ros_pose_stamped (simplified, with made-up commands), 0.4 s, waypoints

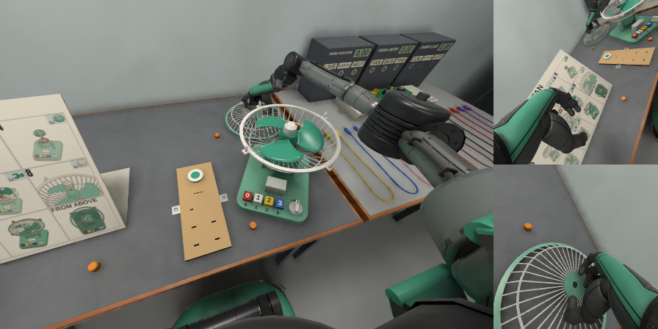R 702 -260 39, 0 0 -100, 70 71 0, 26, tips 16 19 107, 16 76 108, 6 44 69, -10 41 62, -22 40 55. L 303 389 245, 0 0 -100, -83 55 0, 39, tips 15 -20 124, 24 -74 125, 6 -74 125, -10 -40 66, -21 -39 59. Base. Camera 154 -26 445, 59 -23 -78, -30 -95 5
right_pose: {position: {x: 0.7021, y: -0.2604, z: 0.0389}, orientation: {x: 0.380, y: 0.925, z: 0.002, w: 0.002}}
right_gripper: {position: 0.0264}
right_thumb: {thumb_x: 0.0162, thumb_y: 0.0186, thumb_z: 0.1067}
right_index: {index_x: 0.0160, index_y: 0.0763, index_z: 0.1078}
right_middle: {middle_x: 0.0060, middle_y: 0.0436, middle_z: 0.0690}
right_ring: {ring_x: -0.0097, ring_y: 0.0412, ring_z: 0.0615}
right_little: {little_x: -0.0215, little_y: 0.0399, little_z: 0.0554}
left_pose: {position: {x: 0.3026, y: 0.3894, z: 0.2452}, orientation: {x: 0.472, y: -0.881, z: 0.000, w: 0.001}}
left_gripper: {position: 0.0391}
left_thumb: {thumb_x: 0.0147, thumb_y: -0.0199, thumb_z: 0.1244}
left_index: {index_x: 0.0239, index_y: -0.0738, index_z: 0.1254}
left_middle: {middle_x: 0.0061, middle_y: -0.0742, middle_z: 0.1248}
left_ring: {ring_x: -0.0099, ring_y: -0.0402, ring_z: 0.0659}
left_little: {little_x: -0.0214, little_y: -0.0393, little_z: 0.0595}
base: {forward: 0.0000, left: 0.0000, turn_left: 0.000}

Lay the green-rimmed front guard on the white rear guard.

right_pose: {position: {x: 0.7025, y: -0.2597, z: 0.0458}, orientation: {x: 0.380, y: 0.925, z: 0.002, w: 0.002}}
right_gripper: {position: 0.0117}
right_thumb: {thumb_x: 0.0161, thumb_y: 0.0265, thumb_z: 0.1048}
right_index: {index_x: 0.0171, index_y: 0.0671, index_z: 0.1047}
right_middle: {middle_x: 0.0060, middle_y: 0.0441, middle_z: 0.0664}
right_ring: {ring_x: -0.0097, ring_y: 0.0418, ring_z: 0.0590}
right_little: {little_x: -0.0214, little_y: 0.0404, little_z: 0.0527}
left_pose: {position: {x: 0.3021, y: 0.3897, z: 0.2452}, orientation: {x: 0.472, y: -0.881, z: 0.001, w: 0.000}}
left_gripper: {position: 0.0389}
left_thumb: {thumb_x: 0.0148, thumb_y: -0.0197, thumb_z: 0.1244}
left_index: {index_x: 0.0238, index_y: -0.0740, index_z: 0.1253}
left_middle: {middle_x: 0.0061, middle_y: -0.0743, middle_z: 0.1248}
left_ring: {ring_x: -0.0099, ring_y: -0.0402, ring_z: 0.0660}
left_little: {little_x: -0.0210, little_y: -0.0395, little_z: 0.0588}
base: {forward: 0.0000, left: -0.0002, turn_left: 0.000}
